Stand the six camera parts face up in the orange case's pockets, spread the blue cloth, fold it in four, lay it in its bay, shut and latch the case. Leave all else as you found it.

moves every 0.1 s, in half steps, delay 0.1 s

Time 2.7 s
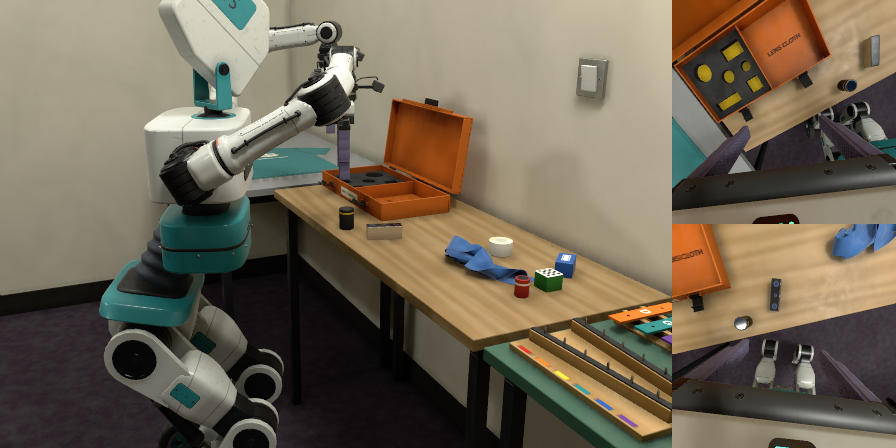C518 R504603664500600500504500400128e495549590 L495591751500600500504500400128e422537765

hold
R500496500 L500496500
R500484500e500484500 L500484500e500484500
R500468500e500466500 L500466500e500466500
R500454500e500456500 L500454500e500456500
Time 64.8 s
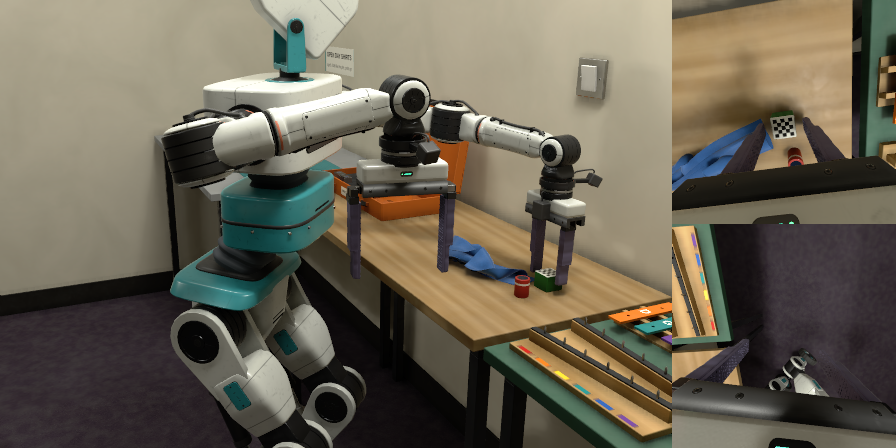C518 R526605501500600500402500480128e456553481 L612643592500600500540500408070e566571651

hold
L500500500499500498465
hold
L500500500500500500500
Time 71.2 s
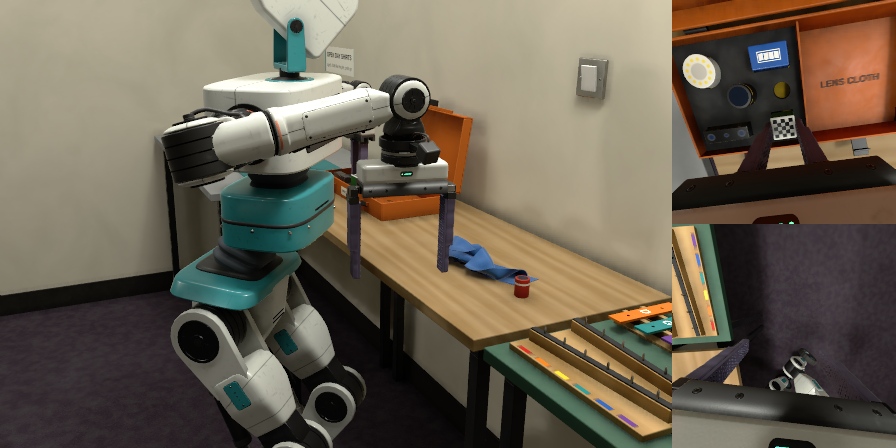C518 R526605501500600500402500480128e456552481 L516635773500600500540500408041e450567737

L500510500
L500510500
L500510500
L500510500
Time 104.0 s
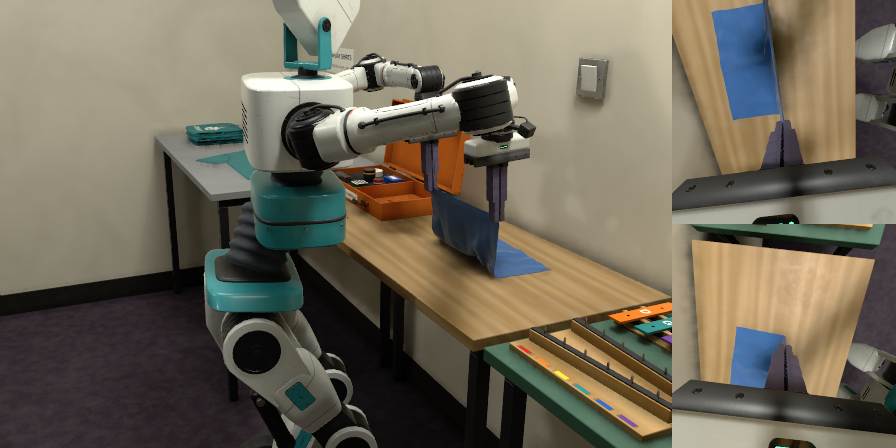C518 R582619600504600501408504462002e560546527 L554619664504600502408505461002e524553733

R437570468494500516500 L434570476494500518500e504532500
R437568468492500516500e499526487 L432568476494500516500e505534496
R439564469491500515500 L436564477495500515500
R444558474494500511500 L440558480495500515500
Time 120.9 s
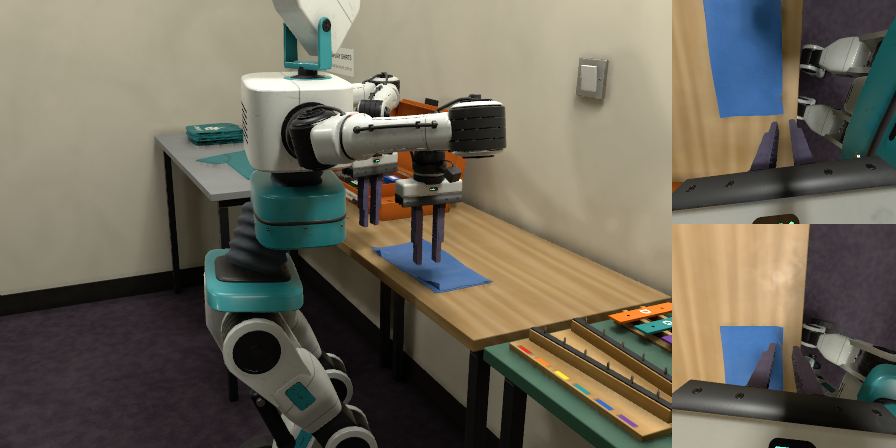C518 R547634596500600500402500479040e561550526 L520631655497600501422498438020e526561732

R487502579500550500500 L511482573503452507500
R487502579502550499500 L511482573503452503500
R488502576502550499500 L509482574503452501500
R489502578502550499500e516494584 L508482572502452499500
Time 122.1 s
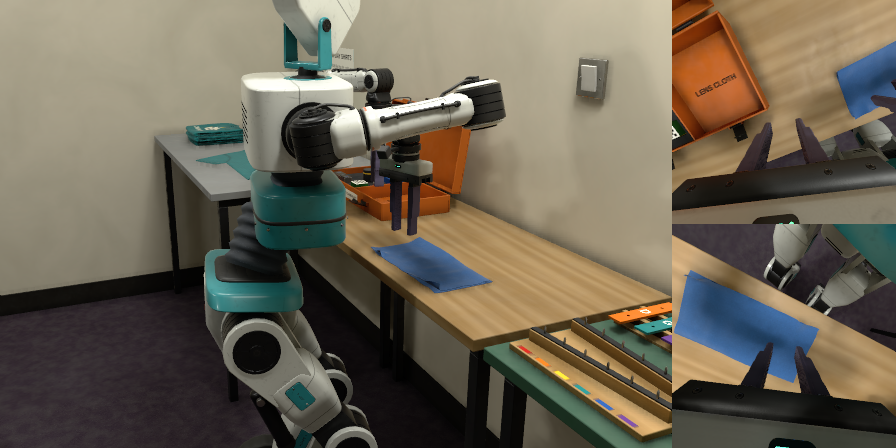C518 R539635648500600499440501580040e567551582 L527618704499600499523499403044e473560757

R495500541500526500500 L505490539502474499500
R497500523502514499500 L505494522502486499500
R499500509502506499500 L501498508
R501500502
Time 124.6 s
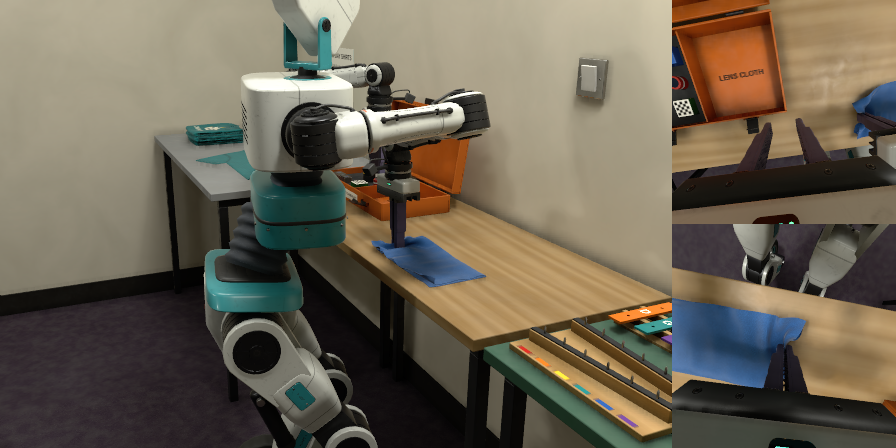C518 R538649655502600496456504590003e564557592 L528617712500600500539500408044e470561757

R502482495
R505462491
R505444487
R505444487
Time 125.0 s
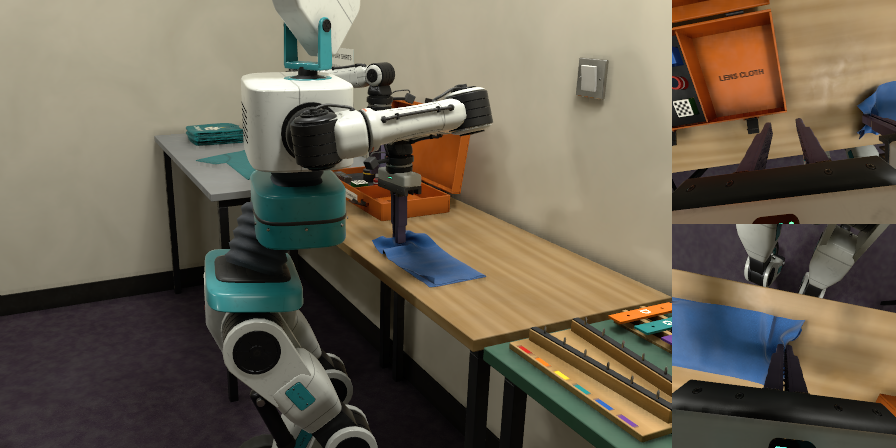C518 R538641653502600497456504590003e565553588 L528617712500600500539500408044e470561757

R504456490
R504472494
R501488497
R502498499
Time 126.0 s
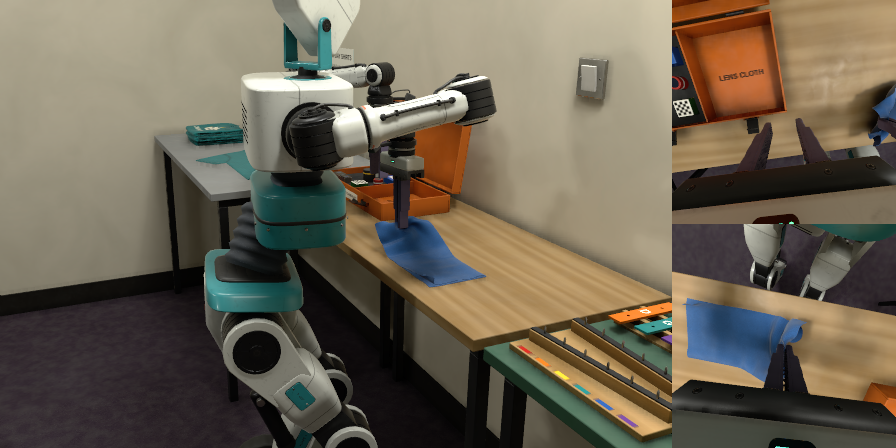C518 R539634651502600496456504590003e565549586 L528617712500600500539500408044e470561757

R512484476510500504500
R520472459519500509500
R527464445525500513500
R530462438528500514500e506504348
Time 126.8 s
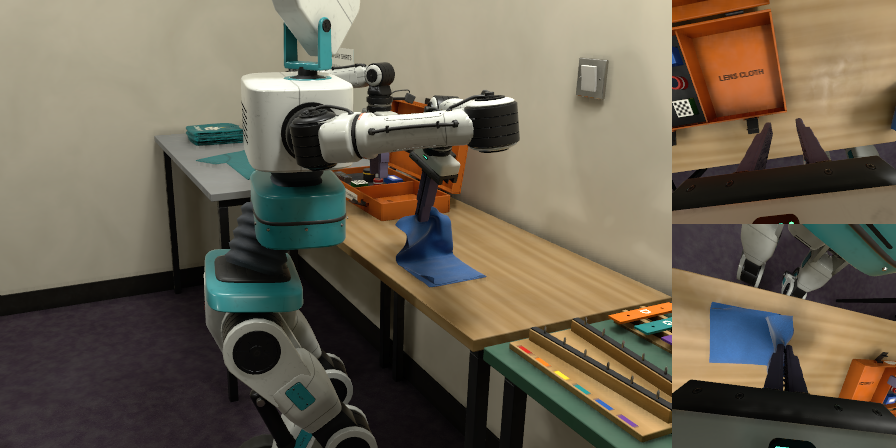C518 R551622627485593532459464584003e564556530 L528617712500600500539500408044e469561757

R533514432525500513500
R530526436522500512500
R529536440522500510500
R530540442522500510500
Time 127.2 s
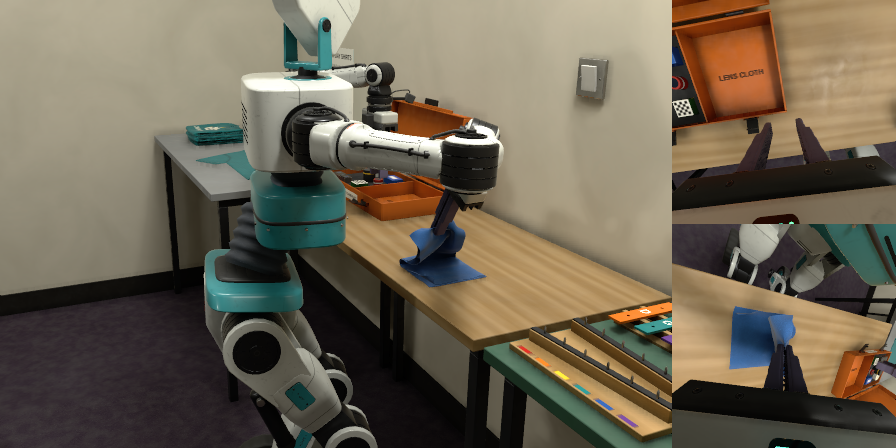C518 R557627613476584549463445575003e549566509 L528617712500600500539500408044e469561757

R528542443519500509500
R524540449516500508500
R521538457514500507500
R516536470510500504500
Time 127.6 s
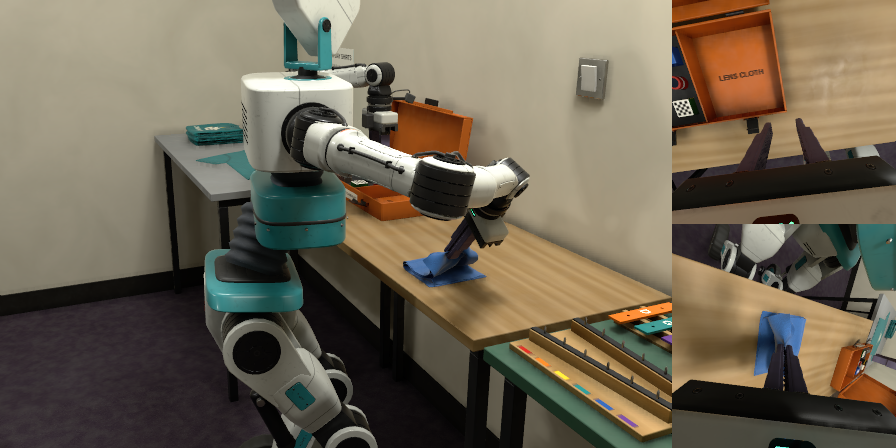C518 R563636602471574560467433567003e540571500 L528617712500600500539500408044e469561757

R510536478506500504500
R506532484503500503500
R504526490504500500500
R504516494
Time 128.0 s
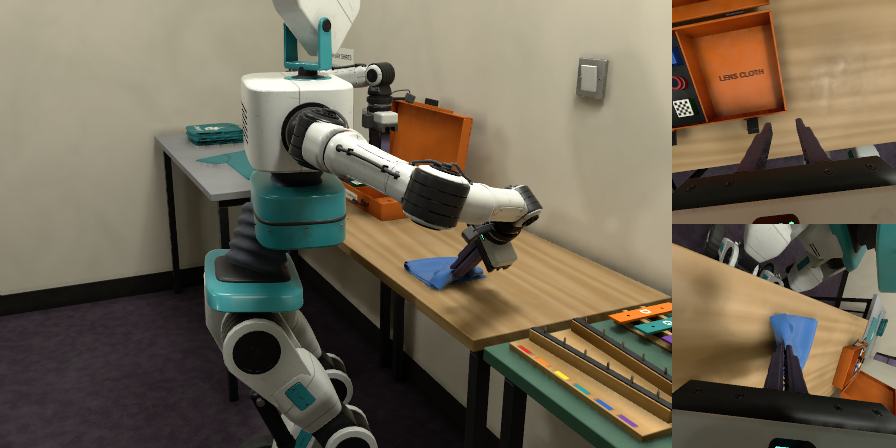C518 R565643598470571563469430564003e539574500 L528617712500600500539500408044e470561757

hold
hold
R498500501501500502500
hold
hold
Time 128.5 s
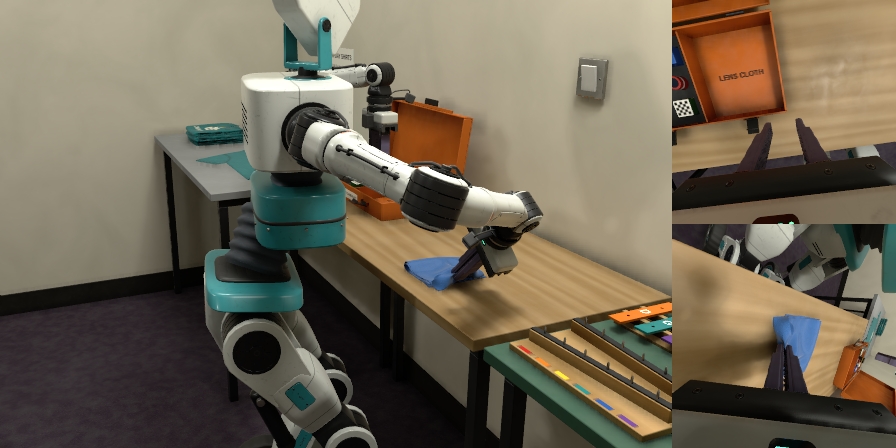C518 R565644598469571564469429564003e539574500 L528617712500600500539500408044e470561757

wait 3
R501496502500500500523
R502494499 L501500497
R503496492495500498500 L506502484
R508498484486500493500 L513504469
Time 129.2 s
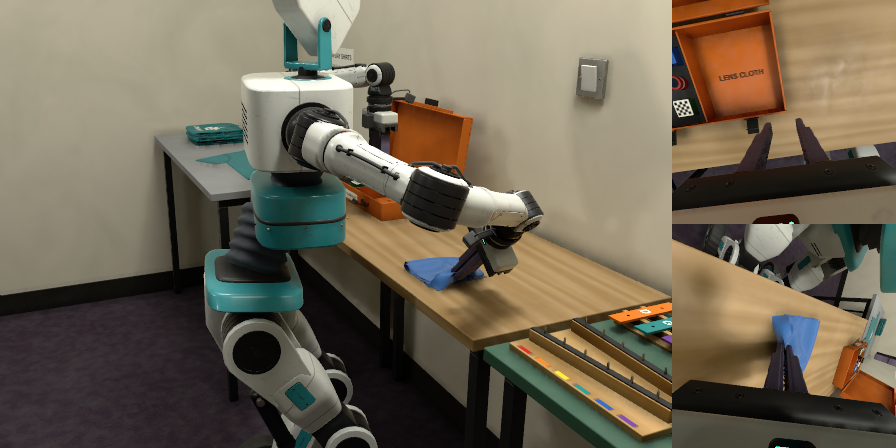C518 R565643597469571563469430564003e539574500 L528617711500600500539500408044e471561757

R516496470476500488500 L523506445500498500500e564486493
R519490462470502486500e504470498 L533510423e593480485
R519472462468502485500 L539512406500498500500e616480471
R517454467465500484540 L541512394
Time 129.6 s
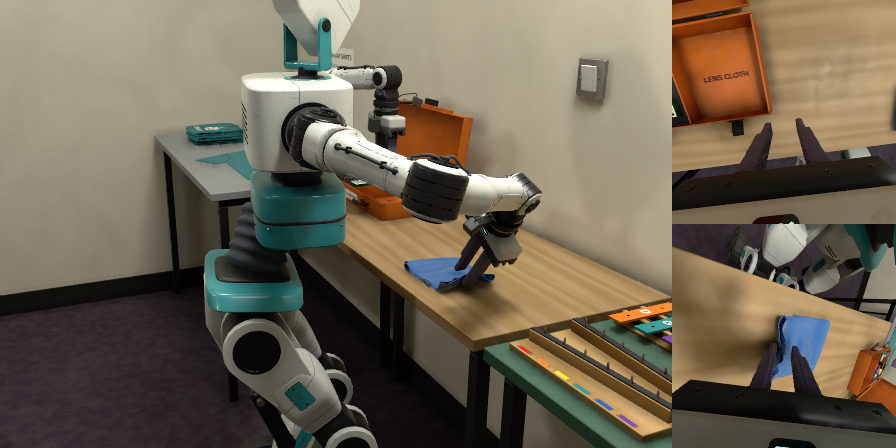C518 R568641590477584549464446576026e539568499 L534618697499600500540501408044e491557754

R516444472467496483540 L538512389
R519438473469492483533 L538514387497498499500
R529434466469484483500 L538514387
R540430460469478483500 L535512386499498498500e601494415
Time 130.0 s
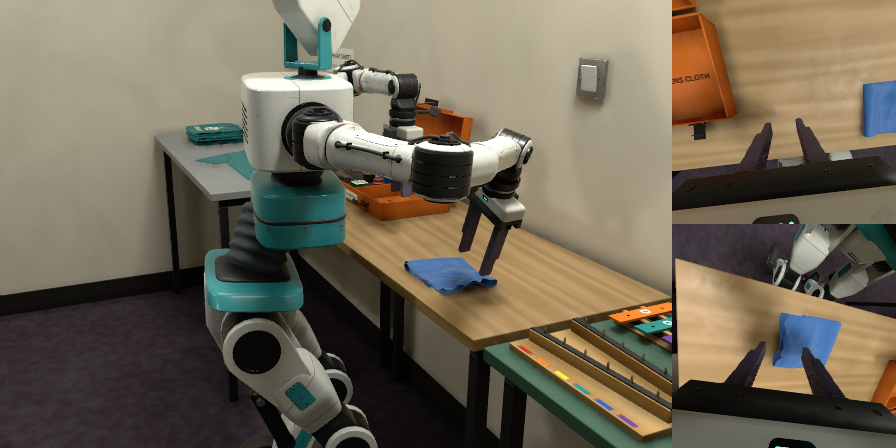C518 R573628584488596525455472585066e543561503 L542621672499600501541501409044e518556739

R543432458472476484500 L533514387e590494409
R540440460477476486500 L532512385497498499500e578500405
R531454470482480488500 L530512386e566500399
R520470481486488493500 L529514386
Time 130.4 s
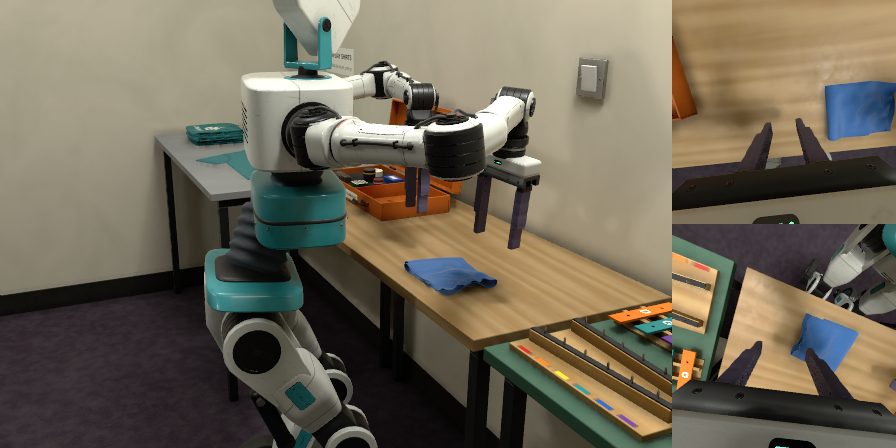C518 R582614575498600505438495579080e547555507 L549624647499600501542501409044e536555717

R510486492492494497500 L528512391497498499500
R504496498 L527514402
R500500500 L520522429
L513532458
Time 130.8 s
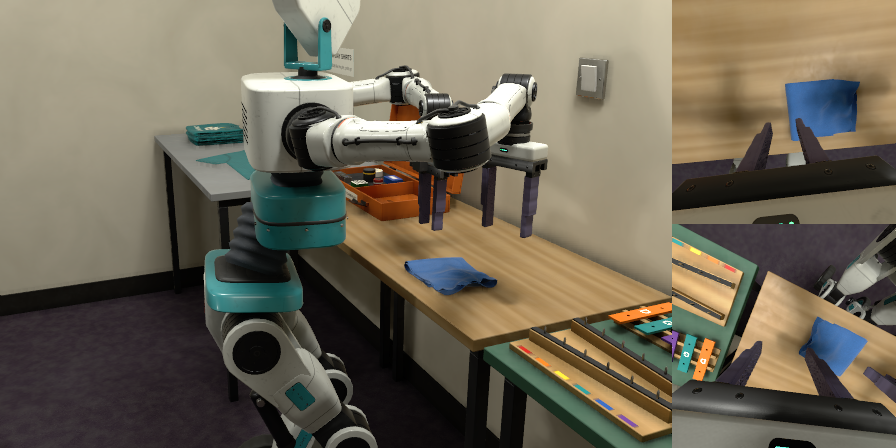C518 R584611573500600500435500576080e548554508 L555628624499600501543501410044e544557696

L508536482
L502534495
L500520500
hold
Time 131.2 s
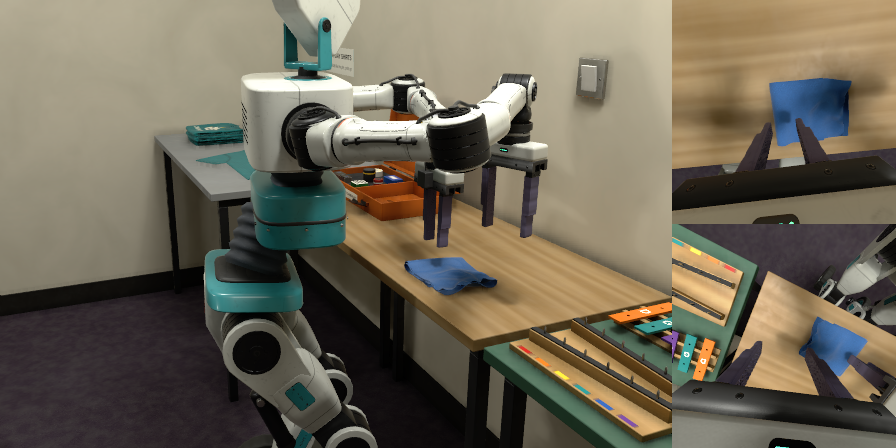C518 R584611573500600500435500576080e548554508 L556635620499600500543500410044e545561694

hold
hold
hold
R494510507500504500462 L500484500
R488522514500508500500 L500466500
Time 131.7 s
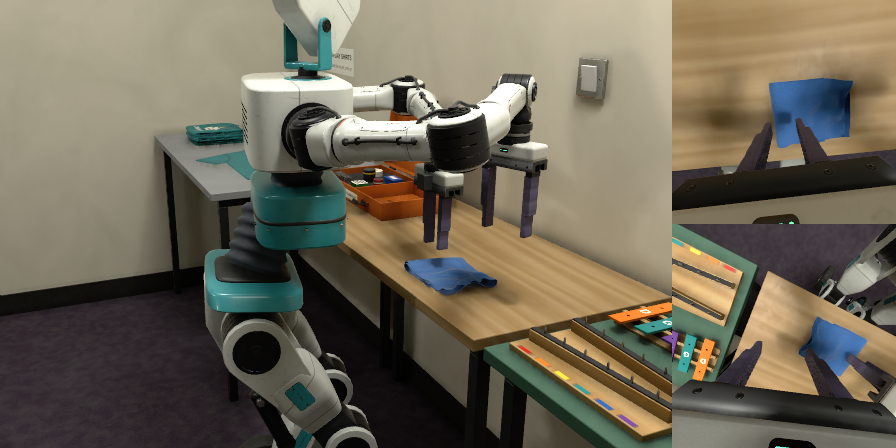C518 R583611573500600500435500576080e548554508 L556635620500600500543500410044e545560694

R480538524500512500500 L499452507
R473552533502516499500 L497448519502500499500e494464516
R466564542502520499500 L487460547
R461572547500522500500 L478478576
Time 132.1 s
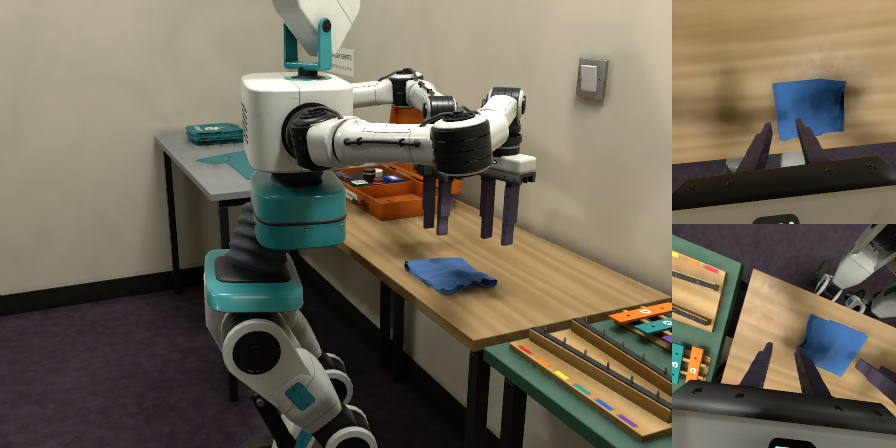C518 R578621579500600500444500583042e551557510 L555624624500600500543500410044e543554700

R463568546500522500500e523518525 L472490600500502500500
R469556539500518500500e521512524 L467498613
R477540527502514499500 L462502617501502502500
R485526517502508499500 L461502620501504502500
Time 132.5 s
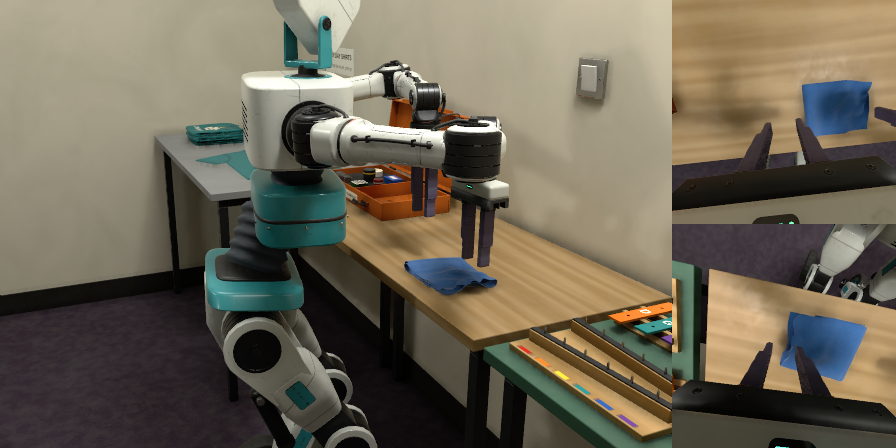C518 R571635588500600500457500590042e555561515 L549622646501600500542499409044e532554723

R493512509500504500500 L458500619
R497504503 L458500617503502501500
L460500607503502501500e399504579
L464500595e401502563
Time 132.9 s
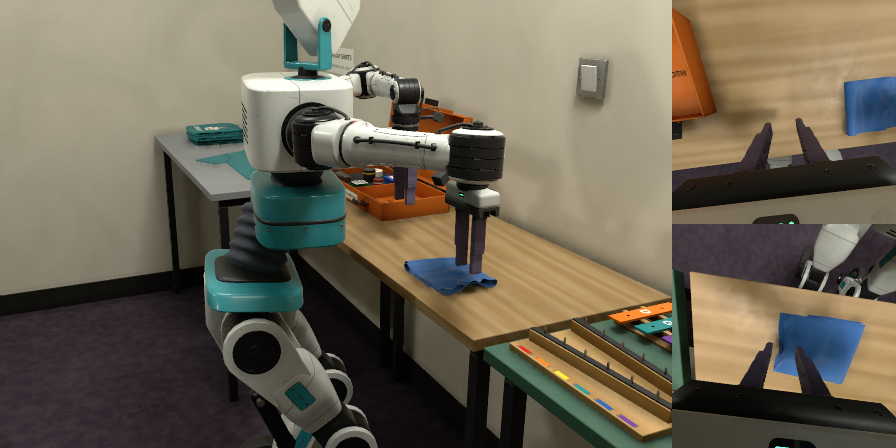C518 R569638590500600500460500592042e556562517 L540622672501600500540499408044e510556745

L473502572501502502500
L482502546
L492500523
hold
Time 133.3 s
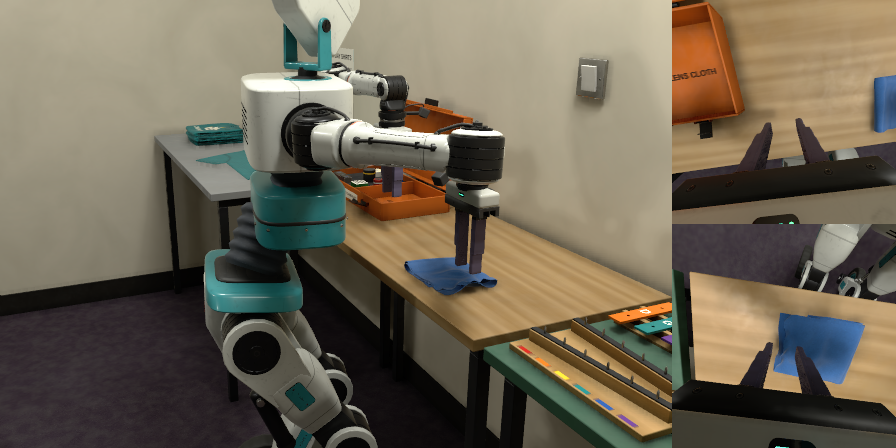C518 R569637590500600500460500592042e556562516 L535622686501600499539499408044e497558752

L500500500
hold
hold
R498512501503500501500
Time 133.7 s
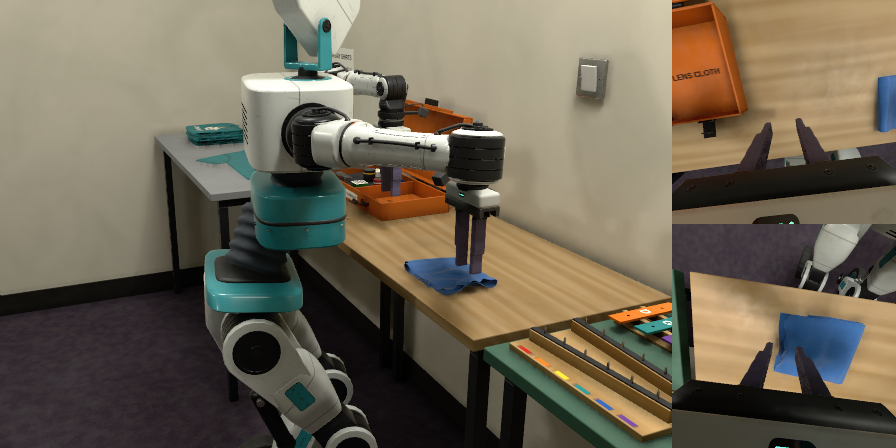C518 R569637590500600500460500592042e556562516 L534622686500600500539500408044e497558752

R499522503505500502500
R499528503505498502500
R500530500505498502500
R500530500
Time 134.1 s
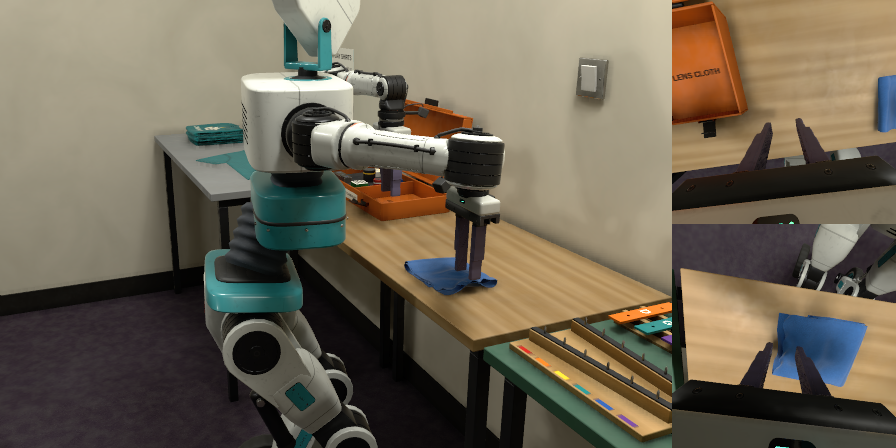C518 R569642591499600503459497591042e555565515 L534622686500600500539500408044e498558752

R498528501
R501524502
R500520500
R500510500
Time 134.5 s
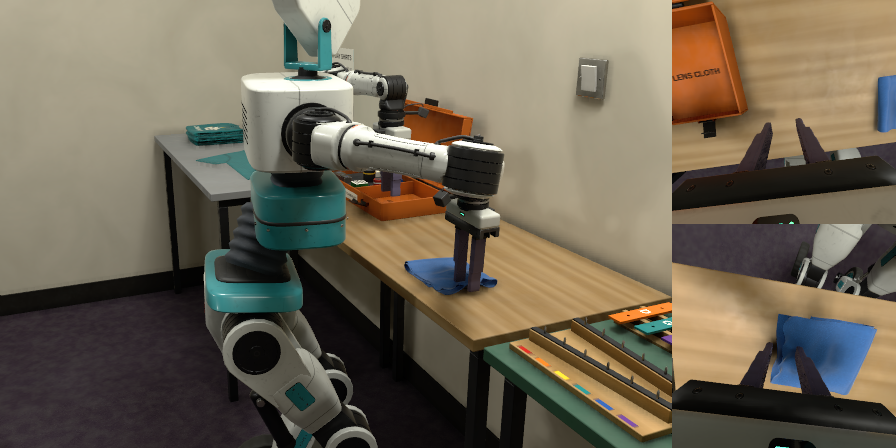C518 R569648591498600504459496591042e555567515 L534622686500600500539500408044e498558752

R500504500
R500504500500500500460
R500504500500500500460
R500504500500500500460
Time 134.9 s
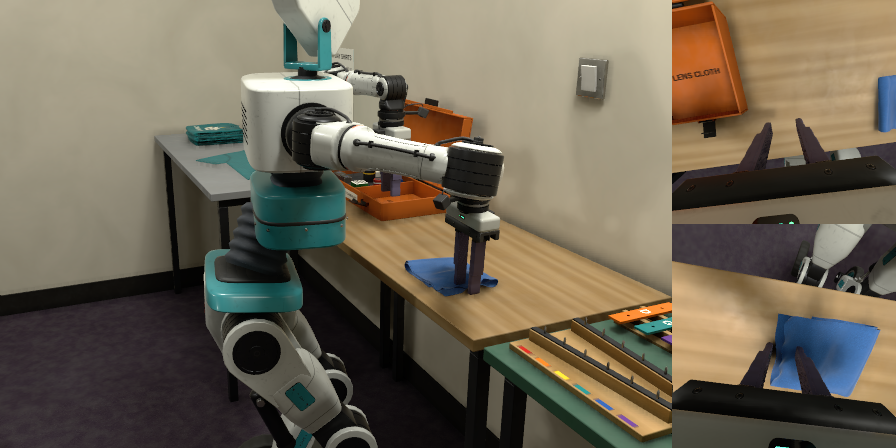C518 R569649591498600504459495591041e555567515 L534622686500600500539500408044e498558752

hold
R499504498498500501490
R497506497498500501495
hold
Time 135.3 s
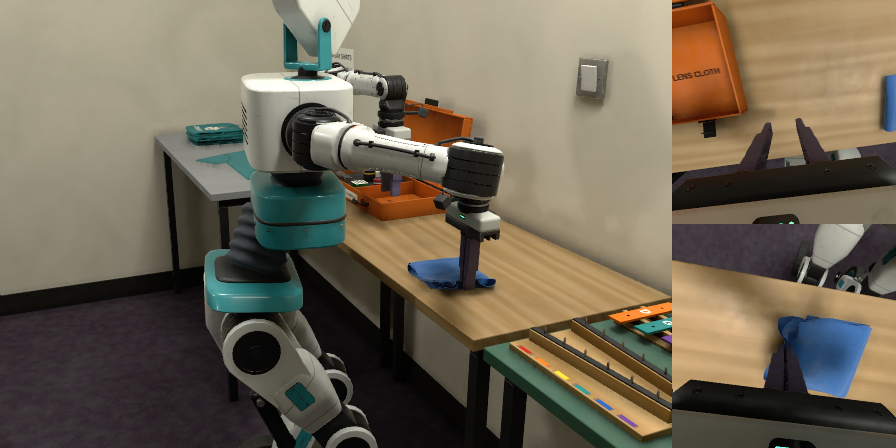C518 R569649591499600504459495591009e555567515 L534622686500600500539500408044e498558752

hold
hold
hold
hold
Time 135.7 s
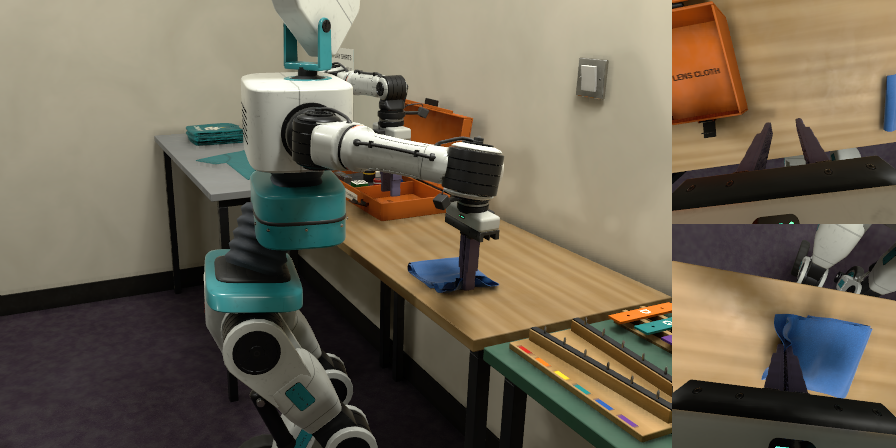C518 R569648591499600504459495591003e555567515 L534622686500600500539500408044e498558752

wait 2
R497490503498500501500
R496472510
R492452518496502500500
R488442524495502498500e520466528 Le500502500
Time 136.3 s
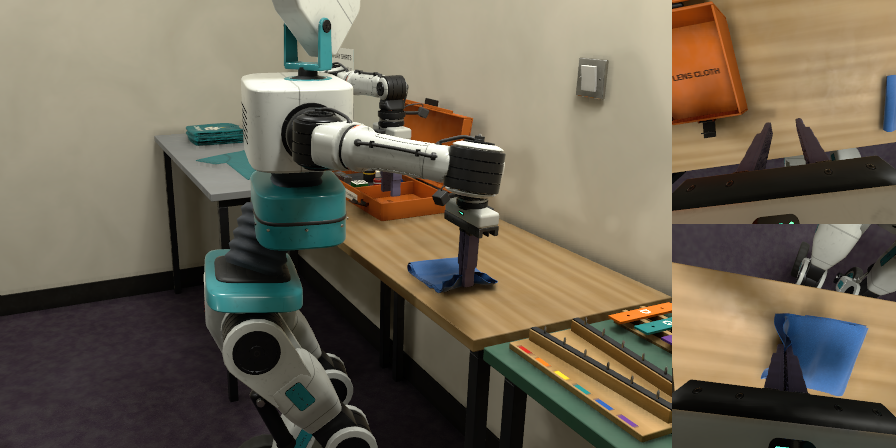C518 R568644592499600503459496591003e557565518 L534622686500600500539500408044e498558752

R486438534495500498500
R482438544
R477438555
R474438563
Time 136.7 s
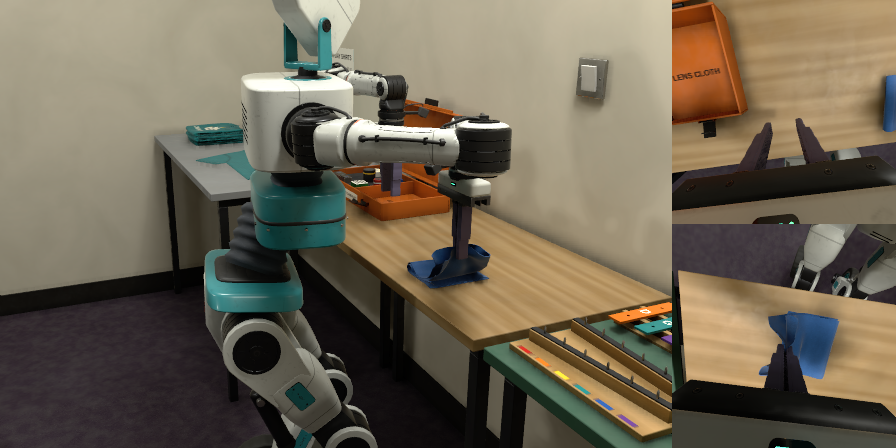C518 R565630601500600500460500592003e562558527 L534622686500600500539500408044e498558752

R471444571
R470452573
R468468578
R465484584
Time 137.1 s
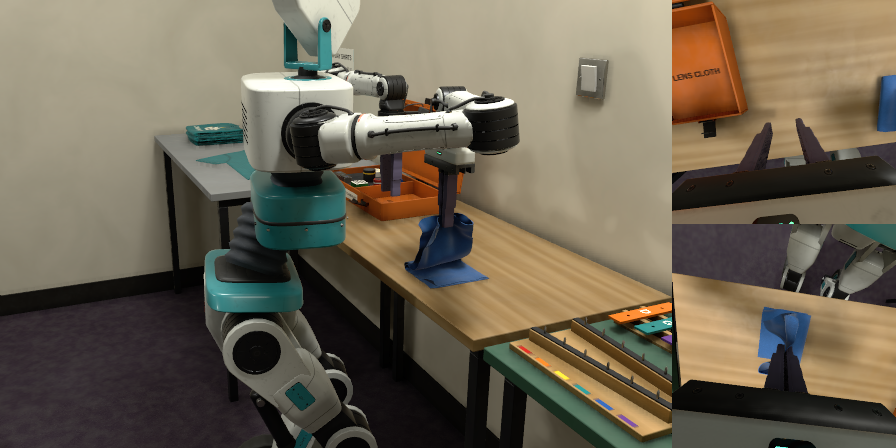C518 R558619617500600500460500592003e568552545 L534622686500600500539500408044e498558752

R465498582
R467510577
R472520568e502502573
R477524559e498502564
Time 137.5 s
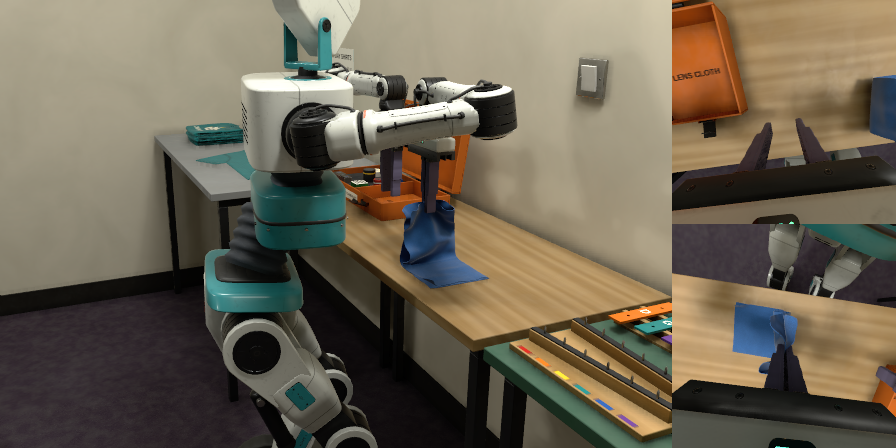C518 R551619634499600499460500592003e570551564 L534622686500600500539500408044e498558752

R481522547
R486518534
R492510516
hold
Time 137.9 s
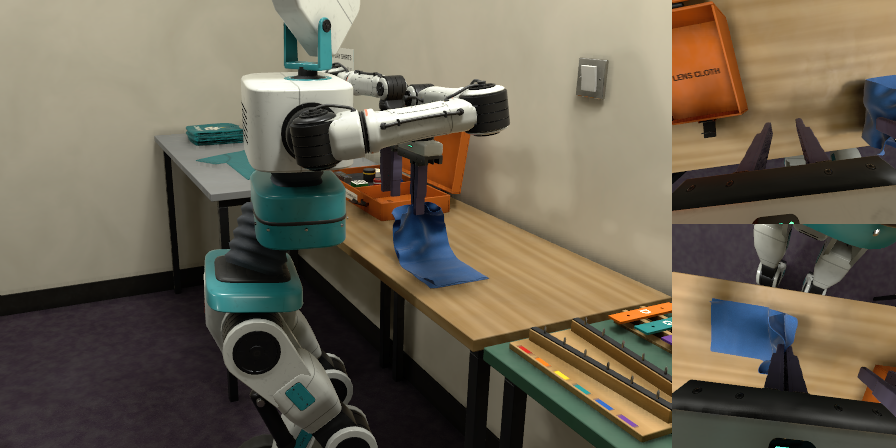C518 R547624644500600500460500592003e569552572 L534622686500600500539500408044e498558752

R500500500
hold
hold
hold
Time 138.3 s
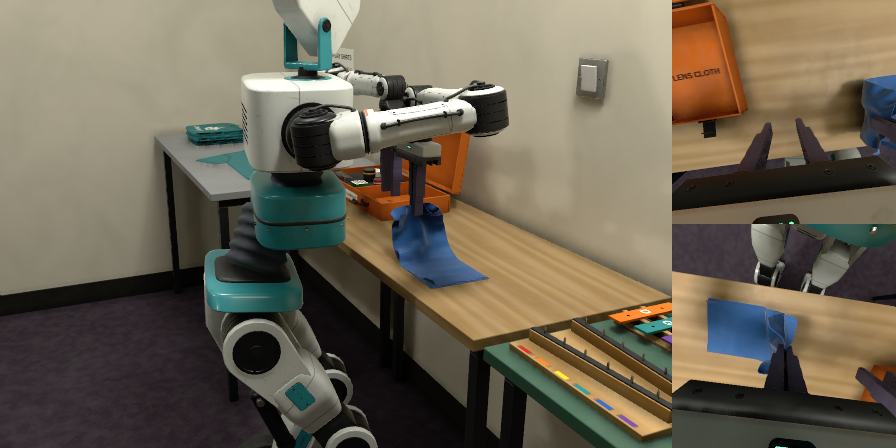C518 R547624644500600500460500592003e569552572 L534622686500600500539500408044e498558752

hold
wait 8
R507498486
R514498470503500503500
R521498452508500503500
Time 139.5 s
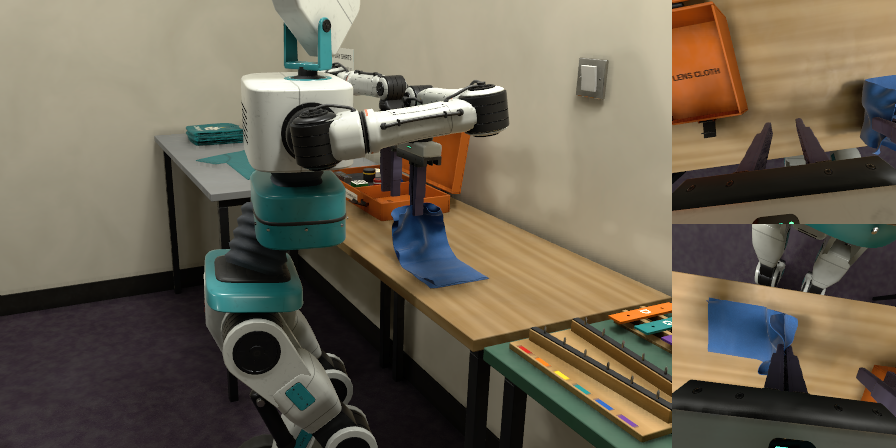C518 R548623642500600501460499592003e570552567 L534622686500600500539500408044e498558752

R527500439510502504500
R530506431510502504500
R529516429509500505500
R528526432509500505500
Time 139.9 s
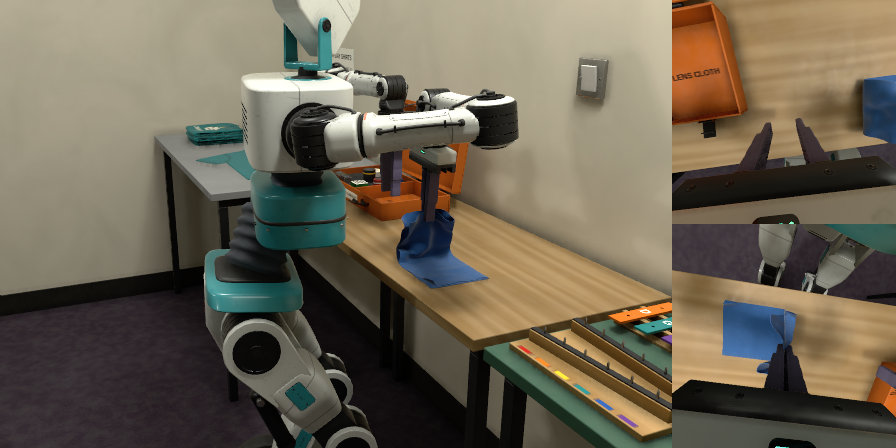C518 R554624628496600509461491591003e568556545 L534622686500600500539500408044e497558752

R529534434508500503500
R527540439505500502500
R523540445503500501500
R519540453
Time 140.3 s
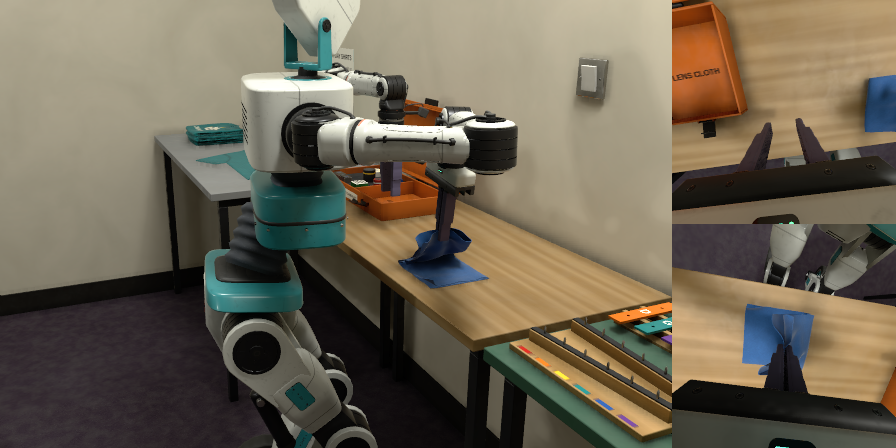C518 R560632614494599514461485591003e563563527 L534622686500600500539500408044e497558752

R517540458497500499500
R514540466495500498500
R512538476492500497500
R507534486492500497500
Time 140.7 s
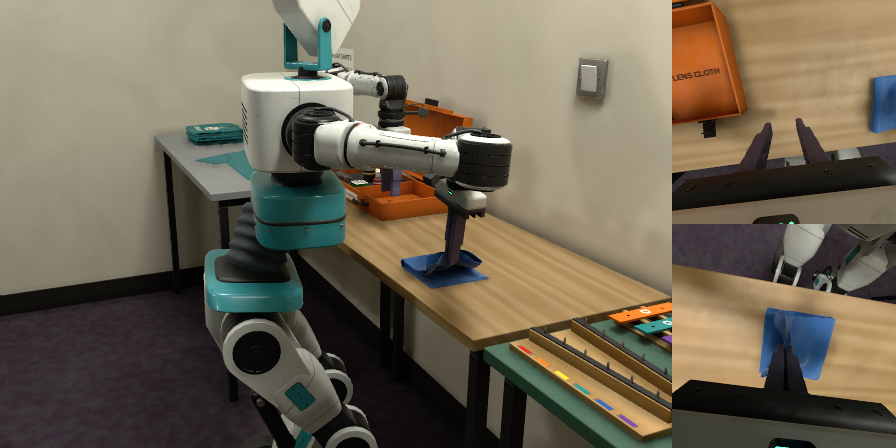C518 R563641605495599512461487591003e560567523 L534622686500600500539500408044e498558752

R504528494492500497500e507504512
R501516497e505498507
R500504500
hold
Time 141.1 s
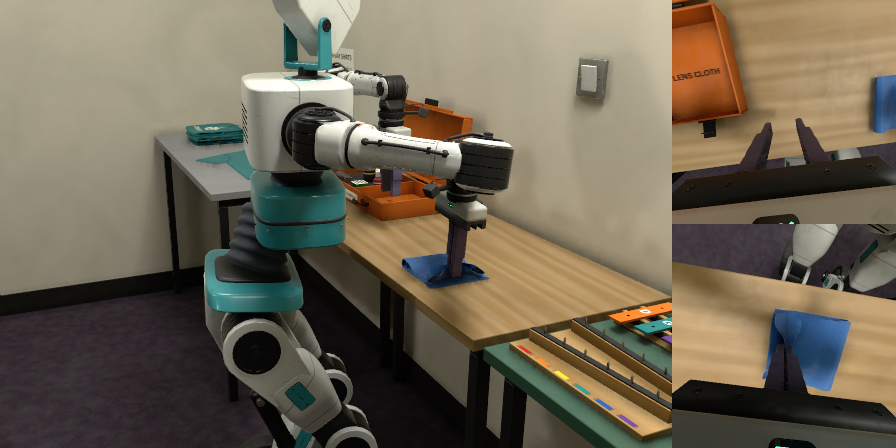C518 R564646604496600508460492591003e561567525 L534622686500600500539500408044e498558752

hold
R500500500500500500519
hold
hold
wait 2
